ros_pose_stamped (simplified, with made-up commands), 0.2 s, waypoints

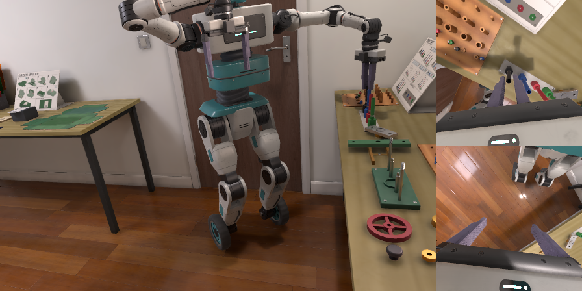R 388 -209 1076, 0 0 -100, 0 100 0, 128. L 363 480 866, 0 0 -100, 100 -6 0, 23. Base. Camera 1389 -687 1264, -86 34 -39, 42 90 -13
right_pose: {position: {x: 0.3878, y: -0.2090, z: 1.0760}, orientation: {x: 0.000, y: -1.000, z: 0.000, w: 0.000}}
right_gripper: {position: 0.1280}
left_pose: {position: {x: 0.3628, y: 0.4799, z: 0.8662}, orientation: {x: -0.728, y: -0.685, z: 0.003, w: 0.000}}
left_gripper: {position: 0.0235}
base: {forward: 0.0000, left: 0.0000, turn_left: 0.000}

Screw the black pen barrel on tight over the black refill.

right_pose: {position: {x: 0.3878, y: -0.2091, z: 1.0760}, orientation: {x: 0.000, y: -1.000, z: 0.000, w: 0.000}}
left_pose: {position: {x: 0.3610, y: 0.4810, z: 0.8914}, orientation: {x: -0.718, y: -0.696, z: 0.003, w: 0.001}}
left_gripper: {position: 0.0125}
base: {forward: -0.0003, left: -0.0001, turn_left: 0.000}
